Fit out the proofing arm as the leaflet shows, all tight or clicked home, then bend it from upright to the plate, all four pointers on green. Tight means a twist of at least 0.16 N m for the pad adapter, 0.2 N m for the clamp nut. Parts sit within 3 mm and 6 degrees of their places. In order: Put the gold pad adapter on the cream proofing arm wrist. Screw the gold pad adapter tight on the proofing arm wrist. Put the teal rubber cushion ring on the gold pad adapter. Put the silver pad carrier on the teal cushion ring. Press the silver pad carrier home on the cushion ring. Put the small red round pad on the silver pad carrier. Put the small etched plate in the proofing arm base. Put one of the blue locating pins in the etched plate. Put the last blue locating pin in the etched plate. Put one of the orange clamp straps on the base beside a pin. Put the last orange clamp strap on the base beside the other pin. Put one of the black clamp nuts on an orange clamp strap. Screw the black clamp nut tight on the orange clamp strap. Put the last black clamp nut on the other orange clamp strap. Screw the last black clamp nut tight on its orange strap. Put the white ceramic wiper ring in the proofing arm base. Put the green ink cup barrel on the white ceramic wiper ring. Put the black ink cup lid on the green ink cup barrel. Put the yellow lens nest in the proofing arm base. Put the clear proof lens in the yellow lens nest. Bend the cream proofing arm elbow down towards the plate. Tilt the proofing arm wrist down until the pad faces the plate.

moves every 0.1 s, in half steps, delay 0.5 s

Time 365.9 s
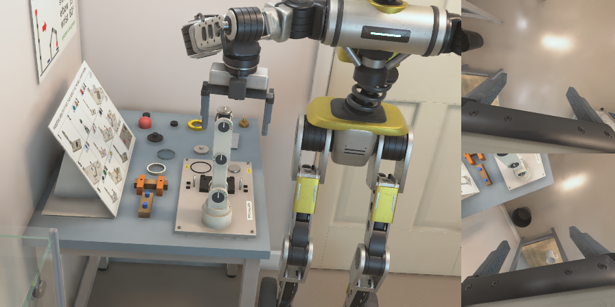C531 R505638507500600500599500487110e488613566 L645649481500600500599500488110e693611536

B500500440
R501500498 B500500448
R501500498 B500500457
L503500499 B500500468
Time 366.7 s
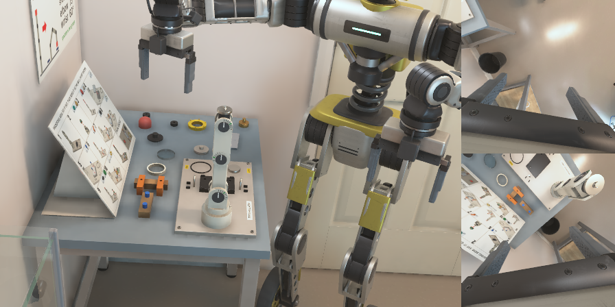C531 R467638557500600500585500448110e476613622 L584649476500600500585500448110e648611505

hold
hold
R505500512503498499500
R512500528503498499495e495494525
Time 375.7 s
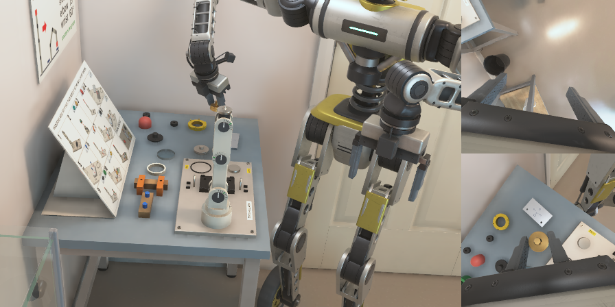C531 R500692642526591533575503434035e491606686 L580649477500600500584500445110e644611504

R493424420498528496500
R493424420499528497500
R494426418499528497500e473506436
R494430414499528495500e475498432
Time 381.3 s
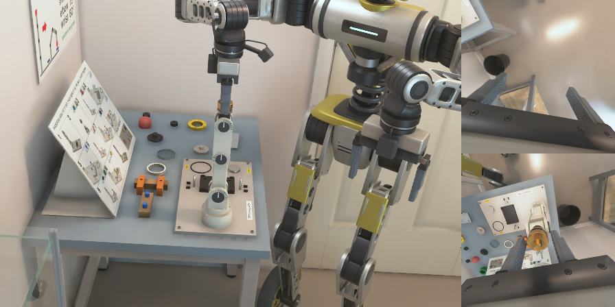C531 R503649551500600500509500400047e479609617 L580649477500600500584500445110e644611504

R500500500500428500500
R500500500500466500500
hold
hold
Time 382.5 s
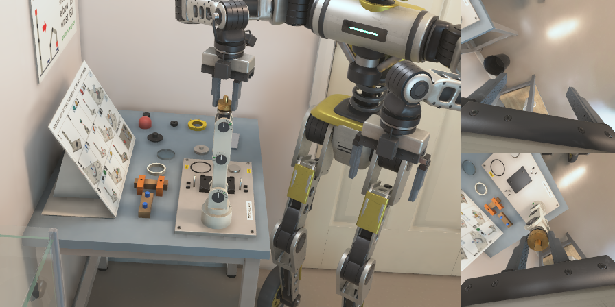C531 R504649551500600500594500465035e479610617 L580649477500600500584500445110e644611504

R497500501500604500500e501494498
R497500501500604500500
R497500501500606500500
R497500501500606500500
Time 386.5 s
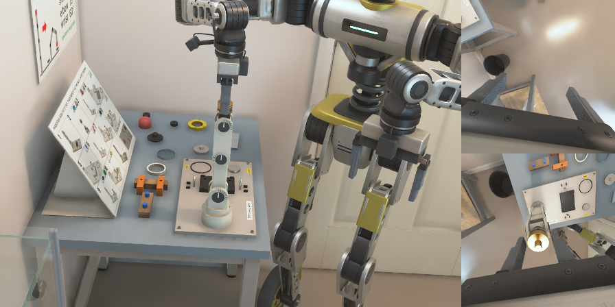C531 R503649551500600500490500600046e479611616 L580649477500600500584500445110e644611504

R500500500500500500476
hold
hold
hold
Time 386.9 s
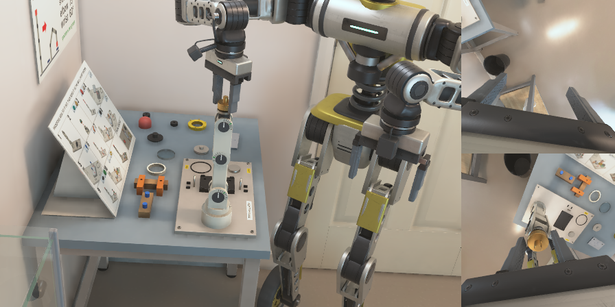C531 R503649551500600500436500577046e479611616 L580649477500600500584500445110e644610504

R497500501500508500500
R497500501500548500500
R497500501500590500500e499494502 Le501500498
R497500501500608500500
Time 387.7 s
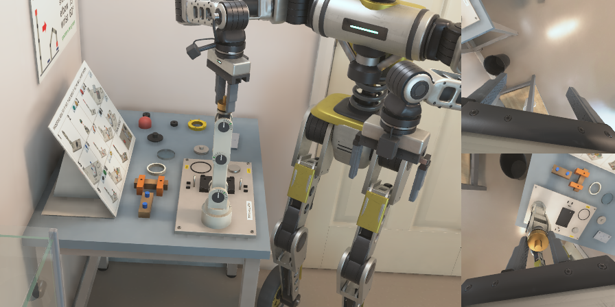C531 R504649551500600500464500593035e479610617 L580649477500600500584500445110e644610504

R498498499500612500500
R498498499500612500500
R498498499500612500500
R498498499500612500500e500492500 Le501500498
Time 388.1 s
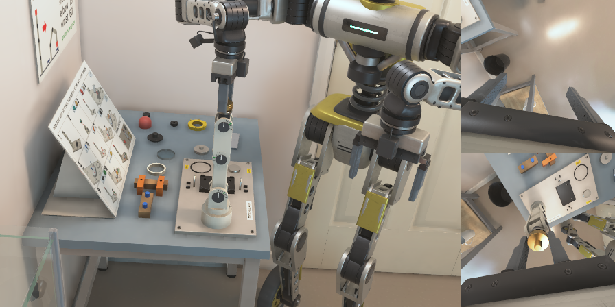C531 R504649551500600500545500589035e479610617 L580649477500600500584500445110e644610504

R498498499500612500500
R498498499500612500500
R498498499500612500500
R498498499500612500500e500494500 Le501500498
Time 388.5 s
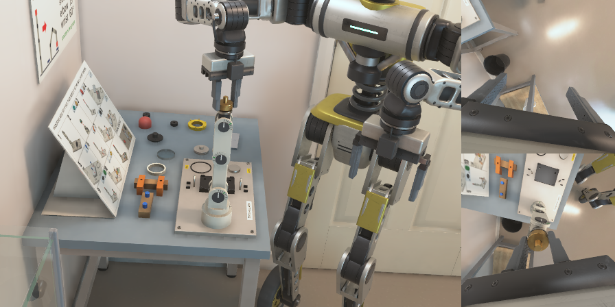C531 R504649551500600500593500537035e479610617 L580649477500600500584500445110e644610504

R498498499500612500500
R497498501500612500500
R497498501500612500500
R497498501500614500500
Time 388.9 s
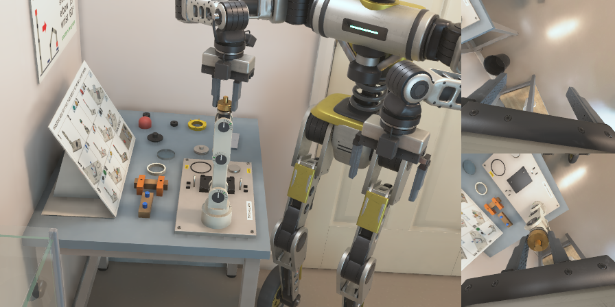C531 R504649551500600500590500456035e479610617 L580649477500600500584500445110e644610504

R497498501500614500500e500490500 Le501500498
R497498501502612501500
R497498501502604501500
R497498501500566500500
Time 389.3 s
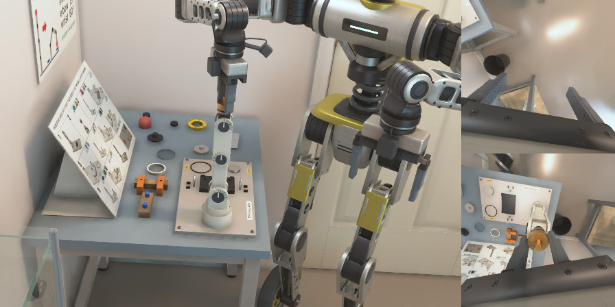C531 R504649551501600500528500404035e479609617 L580649477500600500584500445110e644610504

R497498501500524500500
hold
hold
R497498501502500501514
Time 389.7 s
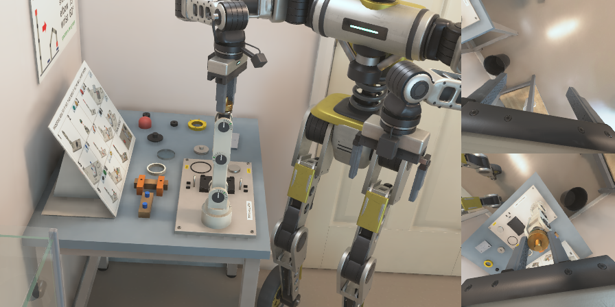C531 R504649551501600500448500415035e479608617 L580649477500600500584500445110e644610504

R497498501502500501511
R500498500500500500500
hold
R500500500500476500500
R500500500500430500500
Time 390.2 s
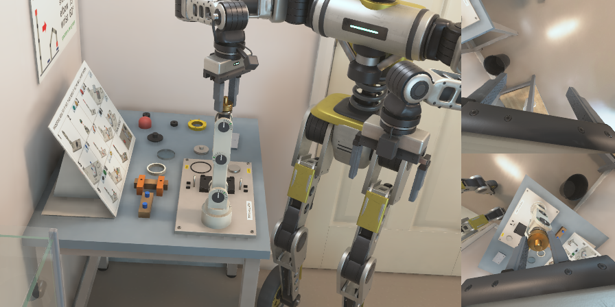C531 R504649551501600500432500427035e479609617 L580649477500600500584500445110e644610504

R500500500500400500500
R500500500500390500500e500498500 Le501500498
R500500500500390500500
R500500500500390500500
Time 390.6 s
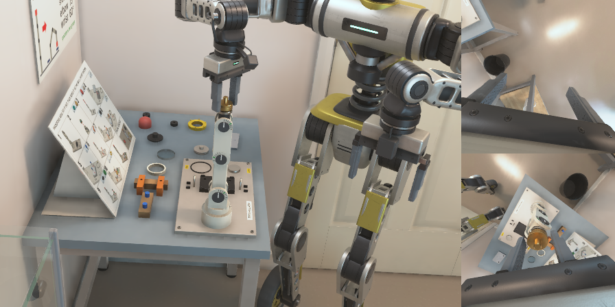C531 R503649551500600500432500427046e479608617 L580649477500600500584500445110e644610504

R500500500500390500500
R500500500500390500500
R500500500500388500500e500496500 Le501500498
R500500500500388500500
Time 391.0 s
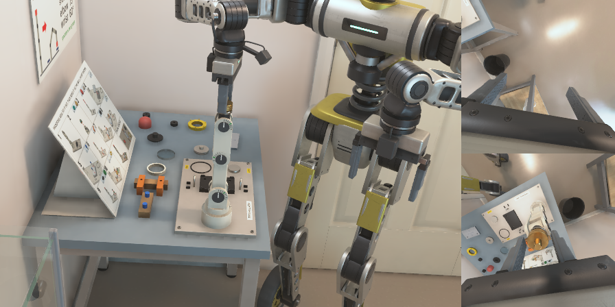C531 R503649551500600500491500400046e479609617 L580649477500600500584500445110e644610504

R500500500500390500500
R500500500500390500500
R500500500500390500500
R500500500500390500500
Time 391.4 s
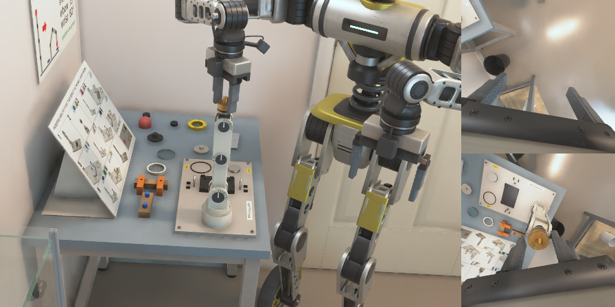C531 R503649551500600500567500426046e479610617 L580649477500600500584500445110e644610504

R500500500500388500500e500496500 Le501500498
R500500500500388500500
R500500500500390500500
R500500500500390500500
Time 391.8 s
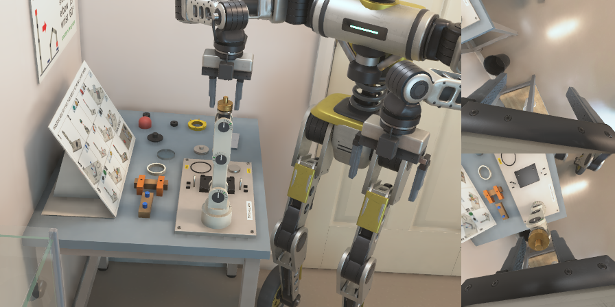C531 R503649551500600500600500500046e479610617 L580649477500600500584500445110e644610504

R500500500500390500500
R500500500500390500500e499498502 Le501500498
R500500500500390500500
R500500500500390500500
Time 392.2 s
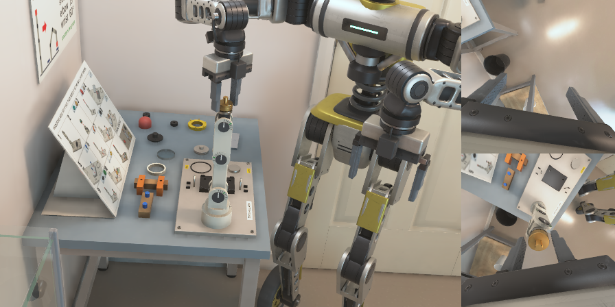C531 R503649551500600500567500574046e479610617 L580649477500600500584500445110e645610504

R500500500500414500500
R500500500500458500500
hold
hold
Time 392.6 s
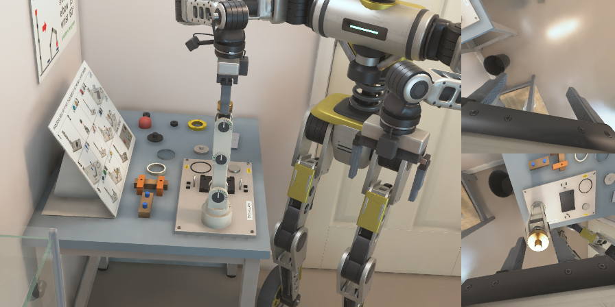C531 R503649551500600500490500600046e479610616 L580649477500600500584500445110e645610504

R500500500500500500476
hold
hold
hold
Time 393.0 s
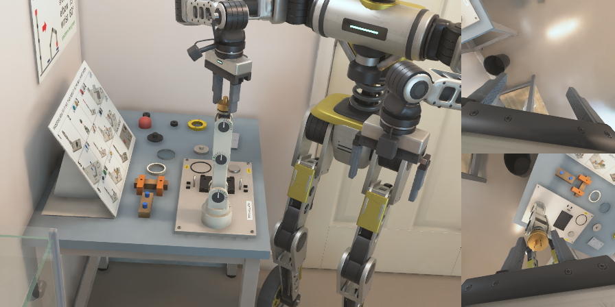C531 R503649551500600500436500577046e479611616 L580649477500600500584500445110e645610504

R497500501500526500500
R497500501499570502500e498496503
R497500501499600502500
R499500502500610500500
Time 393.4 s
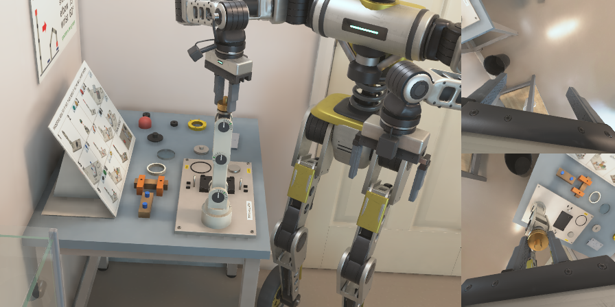C531 R504649551500600500435500576035e479611616 L580649477500600500584500445110e645610504

R500500500500612500500e499496502 Le501500498
R500500500500612500500
R498500499500610500500
R498500499500610500500
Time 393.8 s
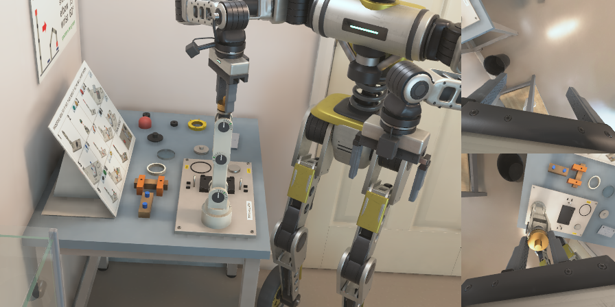C531 R504649551500600500474500597035e479611617 L580649477500600500584500445110e645610504

R498500499500612500500e499494502 Le501500498
R498500499500612500500
R498500499500610500500
R498500499500610500500
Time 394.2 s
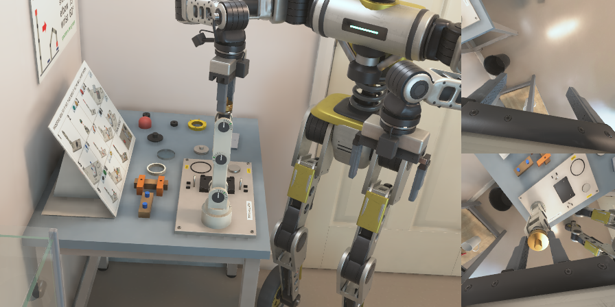C531 R504649551500600500554500584035e479610616 L580649477500600500584500445110e644610504

R498498499500612500500
R498498499500612500500e499492502 Le501500498
R498498499500610500500
R498498499500610500500
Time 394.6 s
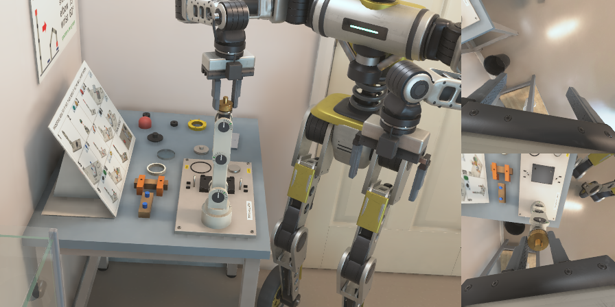C531 R504649551500600500599500516035e479610617 L580649477500600500584500445110e645610504

R498498499500612500500
R497498501500612500500
R497498501499612502500e500490504
R497498501500610500500
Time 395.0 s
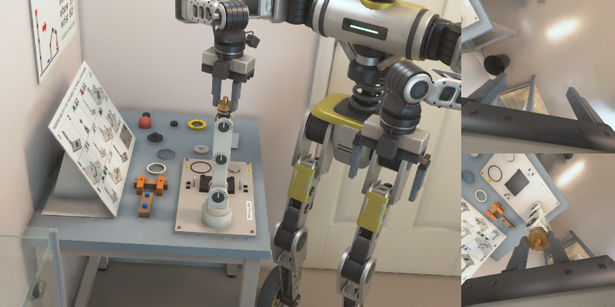C531 R504649551500600500584500446035e479610617 L580649477500600500584500445110e645610504

R497498501500610500500
R497498501500612500500
R497498501502586501500
R497498501502542501500
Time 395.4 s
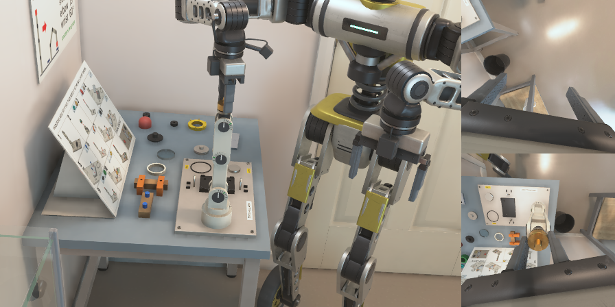C531 R504649551501600500517500401035e479610617 L580649477500600500584500445110e645610504

hold
hold
R497498501500500500514
R497498501500500500512
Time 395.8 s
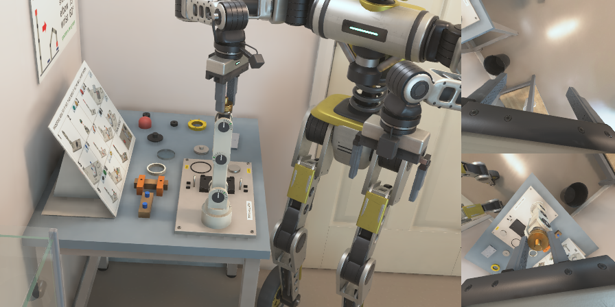C531 R504649551501600500440500420035e479609617 L580649477500600500584500445110e644611504

hold
hold
R503500499500490500500
R500500500500452500500
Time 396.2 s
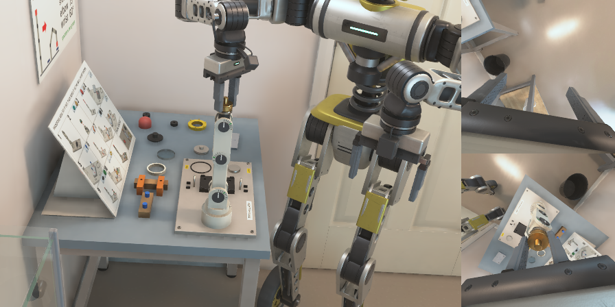C531 R504649551500600500432500427035e479609617 L580649477500600500584500445110e644611504

R500500500500412500500e501494498
R500500500500394500500
R500500500500390500500
R500500500500390500500
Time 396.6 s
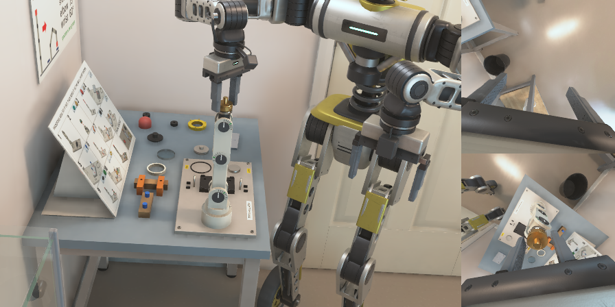C531 R503649551500600500434500425047e479609617 L580649477500600500584500445110e644611504

R500500500500390500500
R500500500500388500500
R500500500500388500500e501494498
R500500500500390500500
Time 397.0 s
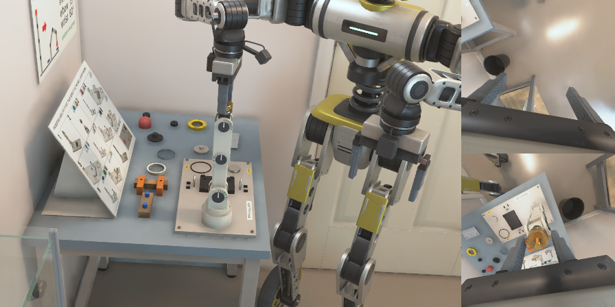C531 R503649551500600500501500400047e479609617 L580649477500600500584500445110e644611504

R499500502499390502500
R500500500500390500500
R500500500500390500500
R500500500500390500500
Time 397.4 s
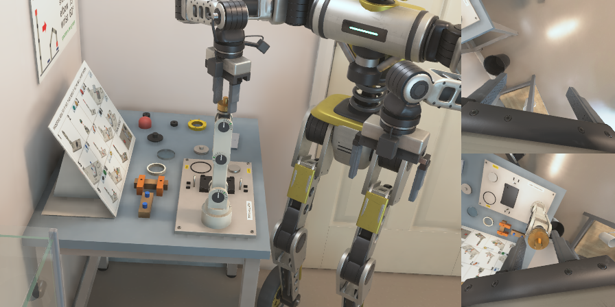C531 R503649551501600500568500426047e479610617 L580649477500600500584500445110e644611504

R500500500500390500500e501498498
R500500500500388500500
R500500500500388500500
R500500500500390500500
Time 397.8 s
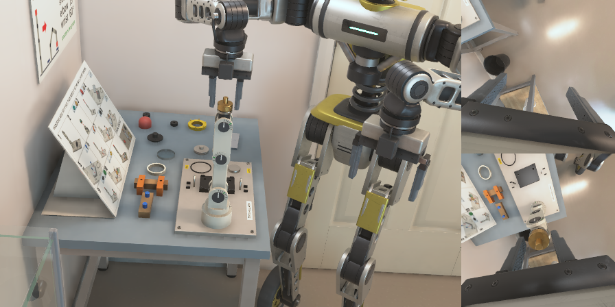C531 R503649551500600500600500500047e479610617 L580649477500600500584500445110e644611504

R500500500499390502500e500498500
R500500500499390502500
R500500500500390500500
R500502500500390500500
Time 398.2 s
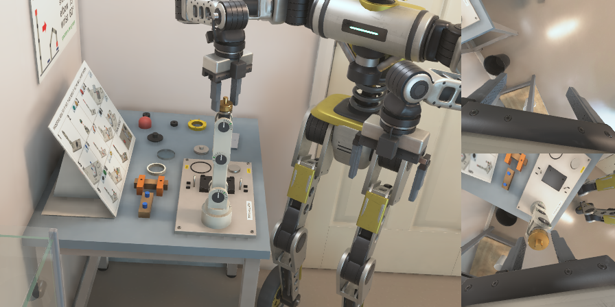C531 R503649551500600500567500574047e479610617 L580649477500600500584500445110e644611504

R500500500500396500500
R500500500500434500500e499494502 Le501500498
hold
hold
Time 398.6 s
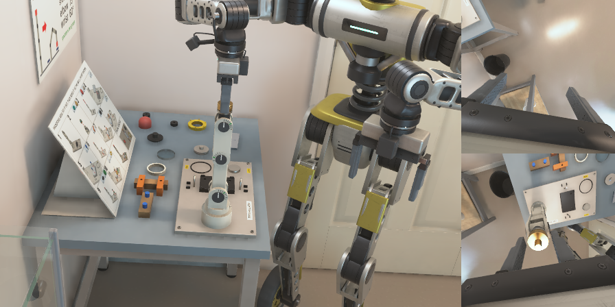C531 R503649551500600500480500598047e479611617 L580649477500600500584500445110e644610504

R500500500500500500475
hold
hold
hold
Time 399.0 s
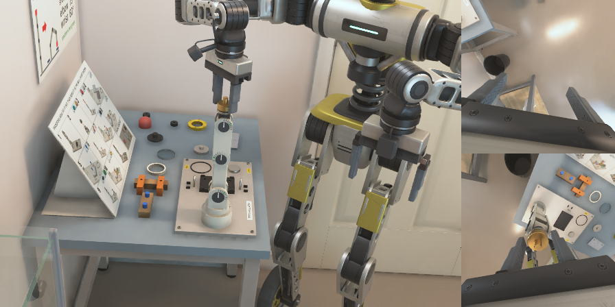C531 R503649551500600500435500576047e479611617 L580649477500600500584500445110e644610504

R499500502500508500500
R499500502500546500500
R499500502500588500500
R499500502500608500500
R500500500500612500500
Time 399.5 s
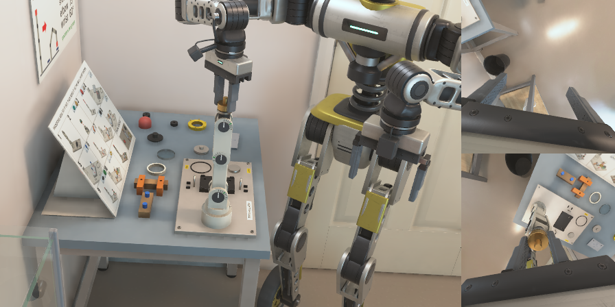C531 R504649551500600500435500576035e479610617 L580649477500600500584500445110e644610504

R500500500500612500500e500494500 Le501500498
R500498500500610500500
R500498500500610500500
R500498500500610500500
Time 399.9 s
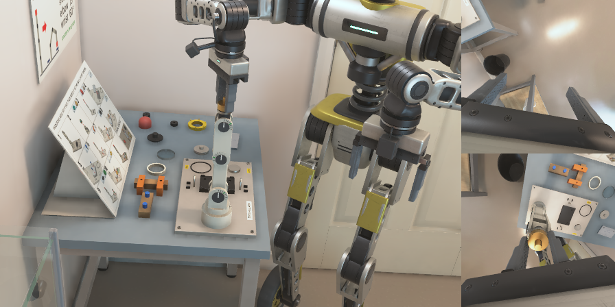C531 R503649551500600500464500593035e479611617 L580649477500600500584500445110e644610504

R498498499500612500500e500494500 Le501500498
R498498499500612500500
R498498499500610500500
R498498499500610500500
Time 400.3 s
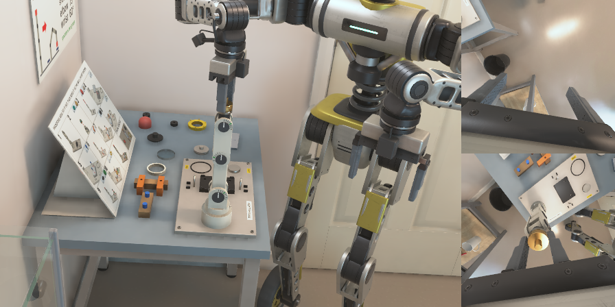C531 R504649551500600500554500584035e479610617 L580649477500600500584500445110e644610504

R498498499500612500500e499494502 Le501500498
R498498499500612500500
R498498499499612502500
R498498499499612502500
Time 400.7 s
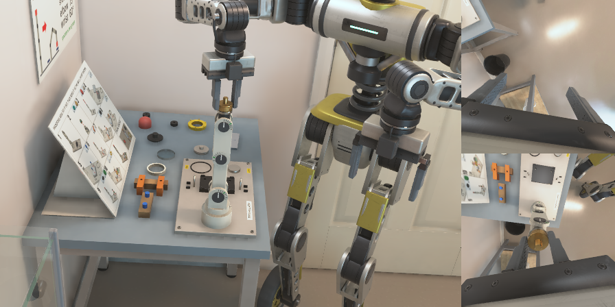C531 R504649551500600500599500516035e479610617 L580649477500600500584500445110e644610504

R498498499500610500500e499494502 Le501500498
R497498501500610500500
R497498501499612502500
R497498501499612502500
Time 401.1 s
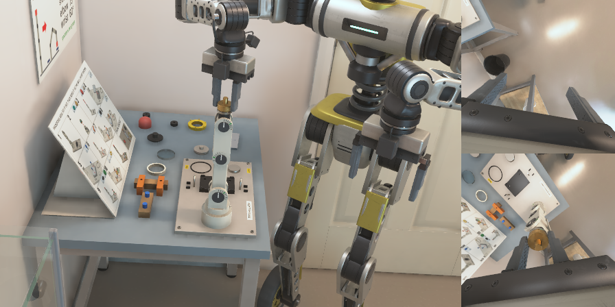C531 R504649551500600501578500438035e479609617 L580649477500600500584500445110e644610504

R497498501500610500500
R497498501500604500500
R497498501500566500500e500488504
hold
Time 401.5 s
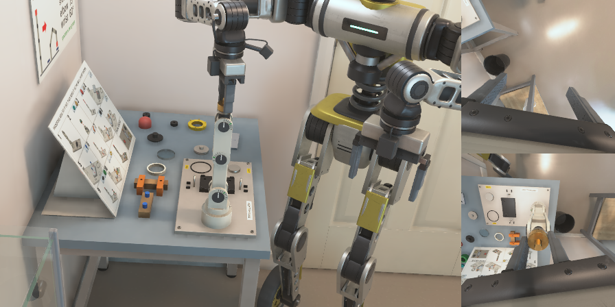C531 R504649551501600500507500400035e479609617 L580649477500600500584500445110e644610504

hold
hold
R497498501502500501514
R497498501502500501512
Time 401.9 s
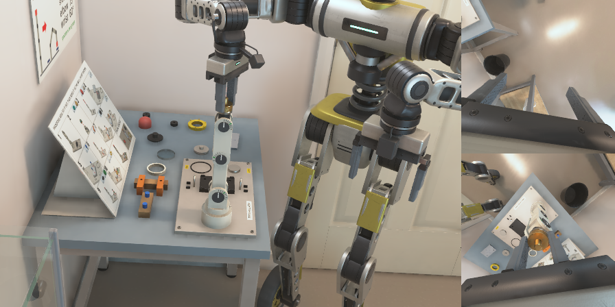C531 R504649551501600500440500420035e479610617 L580649477500600500584500445110e644610504

hold
hold
R500500500500492500500
R500500500500454500500
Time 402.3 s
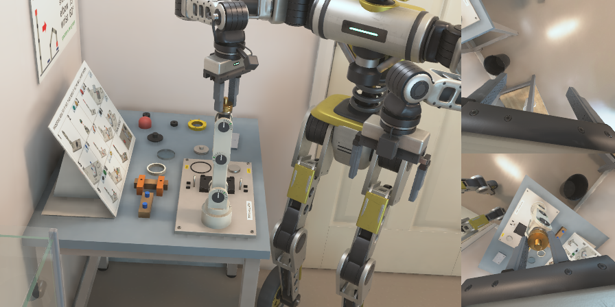C531 R504649551501600500432500427035e479608617 L580649477500600500584500445110e644611504

R500500500500412500500
R500500500500392500500
R500500500500390500500
R502500501500390500500
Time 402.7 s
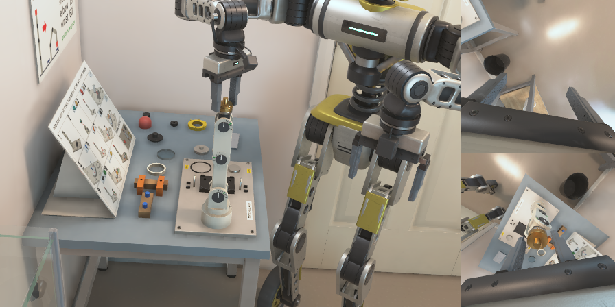C531 R503649551500600500432501426047e479608617 L580649477500600500584500445110e644611504

R500500500500390500500e500500500
R500500500500388500500
R500500500500388500500
R500500500500390500500e500500500
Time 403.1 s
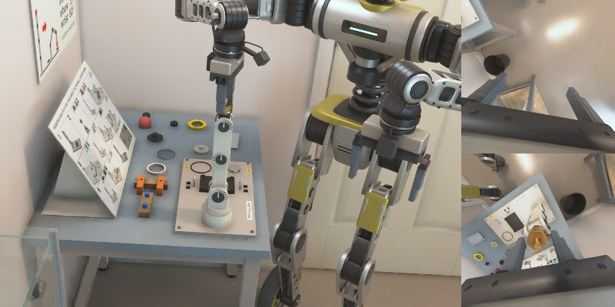C531 R503649551500600500480500402047e479609617 L580649477500600500584500445110e644611504

R500500500500390500500
R500500500500390500500
R500502500500390500500
R500500500500390500500e500498500 Le501500498
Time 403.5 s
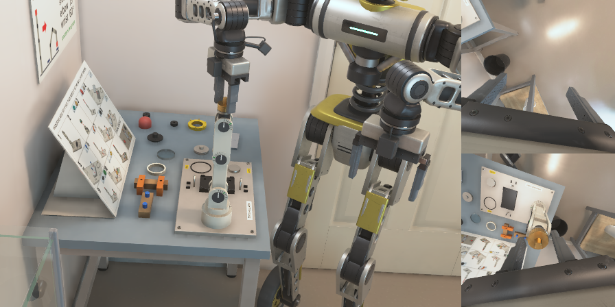C531 R503649551500600500559500419047e479609617 L580649477500600500584500445110e644611504

R500500500500390500500
R500498500500390500500
R500500500500388500500
R500500500500388500500
